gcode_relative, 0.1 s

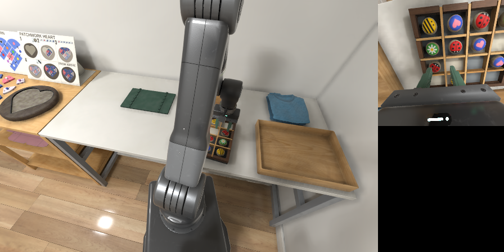R 390 -218 898, 0 0 -100, 41 91 0, 45. Base. Camera -93 -8 1512, 63 -6 -77, -10 -100 0

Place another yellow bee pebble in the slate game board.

G91 G1 X23.5 Y-5.4 Z-0.5
